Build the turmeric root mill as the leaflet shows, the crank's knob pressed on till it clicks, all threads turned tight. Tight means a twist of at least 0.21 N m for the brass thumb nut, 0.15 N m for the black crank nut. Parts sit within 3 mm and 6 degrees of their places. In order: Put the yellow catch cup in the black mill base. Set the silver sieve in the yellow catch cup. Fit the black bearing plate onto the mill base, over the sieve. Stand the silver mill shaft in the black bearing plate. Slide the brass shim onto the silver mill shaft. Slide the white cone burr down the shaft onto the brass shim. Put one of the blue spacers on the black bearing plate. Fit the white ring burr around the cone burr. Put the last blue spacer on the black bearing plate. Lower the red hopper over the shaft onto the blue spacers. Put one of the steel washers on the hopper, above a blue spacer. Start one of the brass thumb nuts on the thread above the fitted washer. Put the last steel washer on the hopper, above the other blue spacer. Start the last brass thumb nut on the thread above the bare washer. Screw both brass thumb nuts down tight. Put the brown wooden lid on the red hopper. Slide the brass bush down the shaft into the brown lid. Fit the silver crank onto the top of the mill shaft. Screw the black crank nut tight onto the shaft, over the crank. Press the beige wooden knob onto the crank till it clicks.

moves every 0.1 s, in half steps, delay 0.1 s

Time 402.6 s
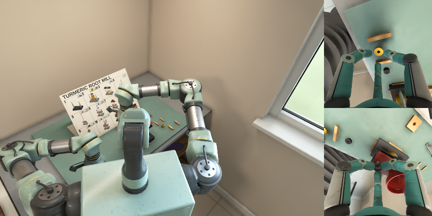C542 R475705436500600500570500572015t500483632i514507633m487507633e545637431 L444730387499600500413500550035t500525647i521488647m478487647e377678372

R504508499502500499500
hold
hold
hold
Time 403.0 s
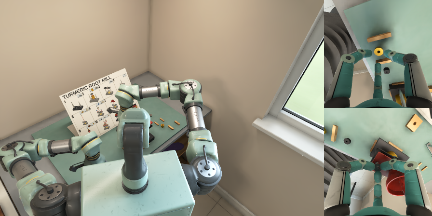C542 R475706436500600500570500572015t500483632i514507633m487507633e545638432 L444730387499600500413500550035t500525647i521488647m478487647e377678372

R502510499 L500512500
R502518499 L500526500
R502524499 L500540500502500499500
R501520498 L500542500
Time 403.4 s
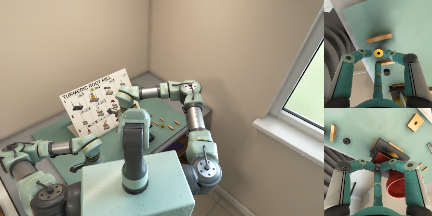C542 R476708436500600500570499572015t500483632i513507632m486507633e545639432 L444733387499600500413500550035t500525647i521488647m478487647e376679372

R501510498501500502500t500503498i495497496m505497496 L500534500
L501522498
L502510499
hold
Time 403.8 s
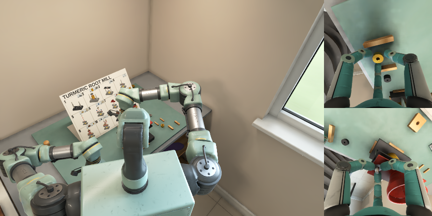C542 R475711436500600500570500572015t500483632i513507632m486507633e545641432 L444739387500600500413500550035t500525647i521488647m478487647e376683369

hold
L501498498
hold
Rt500503499i497498498m504498497 Lt500496500i496502500m503502500
Rt500501499i499499499m502499499 Lt500495500i495503500m504503500
Rt500499500i501500500m499500500 Lt500495500
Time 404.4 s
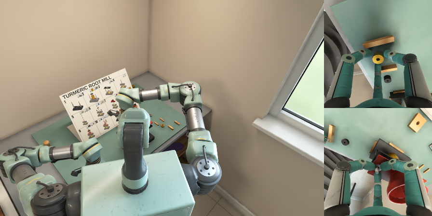C542 R475711436500600500570500572015t500483632i513507632m486507633e545641432 L444740387500600501413500550031t500523647i520488647m480488646e376683369

Rt500498500i502501500m498501500 Lt500495500i495503500m504503500
Rt500496500i503502500m496502500 Lt500495500i495503500m504502500
Rt500493500i508505500m492505500 Lt500498499i496502498m503502499
Lt500494497i491505495m509505496
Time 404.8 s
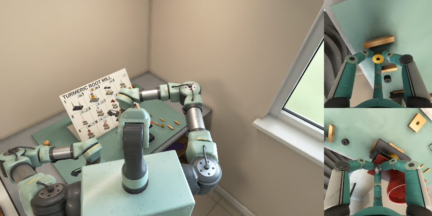C542 R475711436500600500570500572021t500480632i515508632m484509633e545641432 L444740387500600501413500550024t500519647i516490648m482490647e376683369

Ri505504501 Lt500490494i487508491m514508492
Rt500499501 Li487508492
Rm500501500 Lt500490495i488508493
R501494498
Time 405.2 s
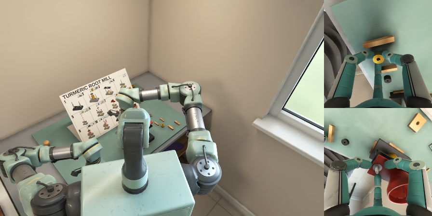C542 R475711436500600500570500572034t500475633i521512633m478512633e545641432 L444740387500600500413500550022t500519646i515491646m483491646e376683369

R501480498 L502490499
R502462499 L502482499
R502432501 L504474501
R504408507 L507470504
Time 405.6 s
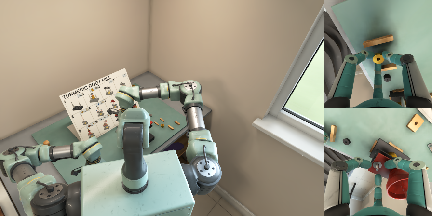C542 R475707436500600500570500572034t500475633i521512633m478513633e545639432 L444738388500600501413500550022t500519646i515491646m483491646e376683369

R512386528 L515460517
R520382555 L523450531500506500500
R534410592 L527448538500528500500
R544452621 L530454539500556500500
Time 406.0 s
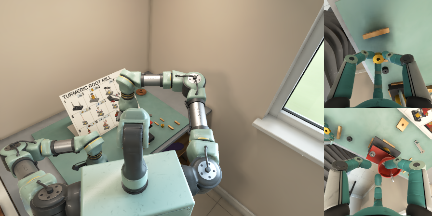C542 R477688442500600501570500572034t500475633i521512633m478513633e547628430 L446731391500600501414500551022t500519646i515491646m483491646e378679373

R551498639499500498500 L527460536500580500500
R551526644 L527464536500594500500
R548550636 L527462538500600500500
R543564623 L528462540500602500500
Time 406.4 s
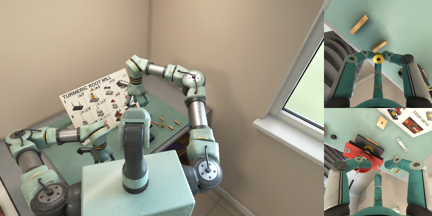C542 R485688466500600499570501572034t500475633i521512633m478513633e546626429 L451725398500600500447500585022t500519646i515491646m483491646e382670381

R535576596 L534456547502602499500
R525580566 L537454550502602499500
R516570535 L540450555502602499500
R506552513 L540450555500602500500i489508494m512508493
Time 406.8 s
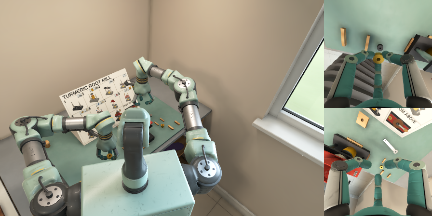C542 R491701483500600499570500572034t500475633i521512633m478513633e539635431 L456718407500600500506500600022t500519646i515491646m483490646e388658387

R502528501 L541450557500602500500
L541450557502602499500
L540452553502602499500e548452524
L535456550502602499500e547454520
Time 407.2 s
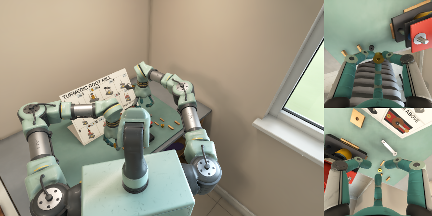C542 R491706485500600500570500572034t500475633i521512633m478513633e538640431 L463709417500600500563500578022t500519646i515491646m483491646e396646393

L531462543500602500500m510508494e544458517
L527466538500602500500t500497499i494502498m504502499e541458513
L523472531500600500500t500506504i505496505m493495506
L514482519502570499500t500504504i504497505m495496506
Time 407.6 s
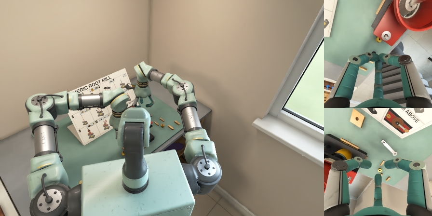C542 R491706485500600500570500572034t500475633i521512633m478513633e538640431 L469703425500600499596500527001t500510642i506497642m492497641e404638396

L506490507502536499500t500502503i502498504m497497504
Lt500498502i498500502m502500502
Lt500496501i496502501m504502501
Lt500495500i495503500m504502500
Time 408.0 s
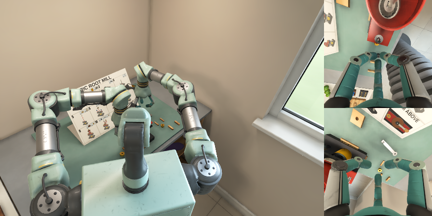C542 R491706485500600500570500572034t500475633i521512633m478513633e538640431 L470701427500600500600500503008t500513647i509495647m489494647e407635397

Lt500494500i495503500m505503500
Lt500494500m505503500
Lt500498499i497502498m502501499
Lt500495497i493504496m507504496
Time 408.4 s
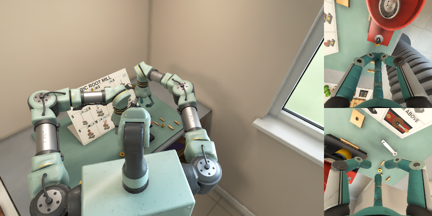C542 R491706485500600500570500572034t500475633i521512633m478513633e538640431 L470702427500600500600500503000t500508648i506496648m492496648e407635397

Lt500494497m507504496
hold
L496498495500490500500t500501499i500500498m501500498
L493500490500478500500t500512500i510494499m490494499
L485502483500460500500t500519500i518490499m484490500
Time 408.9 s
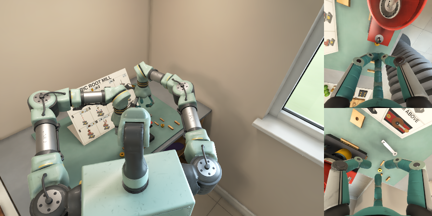C542 R491706485500600500570500572034t500475633i521512633m478513633e538640431 L470702427500600500600500506001t500509647i506496647m492496647e407635397

L480504479500446500500t500517500m484491500
L474508474500428500500i511494500
L473510470500416500500
L473514470498408501500
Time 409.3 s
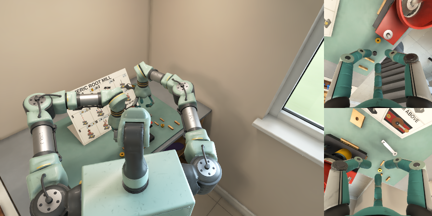C542 R491706485500600500570500572034t500475633i521512633m478513633e538640431 L466703424500600500592500540038t500527647i523487647m477487646e403637396

L475516472498404501500
L478524475498402501500
L484532480500402500500
L487542485500404500500
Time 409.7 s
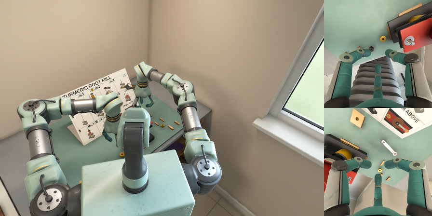C542 R491706485500600500570500572034t500475633i521512633m478513633e538640431 L462707419500600500555500584040t500528647i524486647m476486646e397643394

Re489506499 L495548491500404500500e495568497
L499554496501406502500
L504560501501414502500
L510572506500442500500
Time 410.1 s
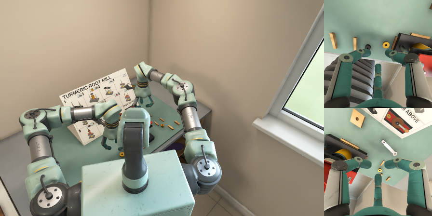C542 R491706484500600500570500572034t500475633i521512633m478513633e538640431 L461716418500600500500500600040t500528647i524486647m476486646e395653393

L515580510500470500500
L515570510
L513550509
L507524504
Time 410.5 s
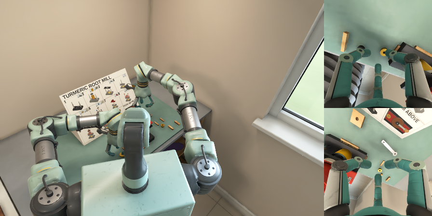C542 R491706485500600500570500572034t500475633i521512633m478513633e538640431 L463729420500600500480500598040t500528647i524486647m476486646e398664393

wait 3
L499498498
hold
hold
L499498498
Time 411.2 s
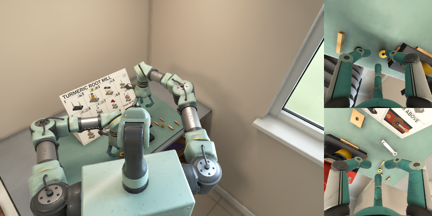C542 R491706485500600500570500572034t500475633i521512633m478513633e538640431 L464731421500600500481500598040t500528647i524486647m476486646e399666394

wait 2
L504504501t500501500i501499500
L508512506
L515524510
L516530512
L515532508
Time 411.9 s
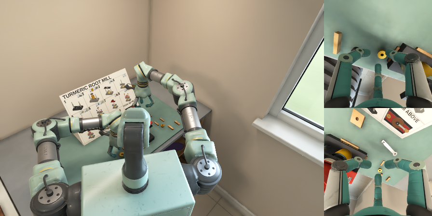C542 R491706484500600500570500572034t500475633i521512633m478513633e538640431 L465733422500600500481500598041t500529647i525485647m476486646e401668394

L507528504
L504520501
L500514500
L500506500500500500500
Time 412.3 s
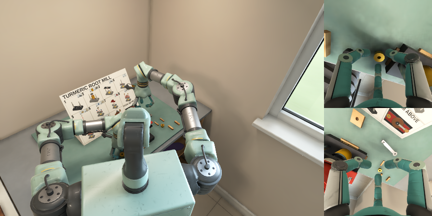C542 R491706484500600500570500572034t500475633i521512633m478513633e538640431 L467739423500600500481500598042t500529647i525485647m476486646e403671394

hold
hold
hold
hold
hold
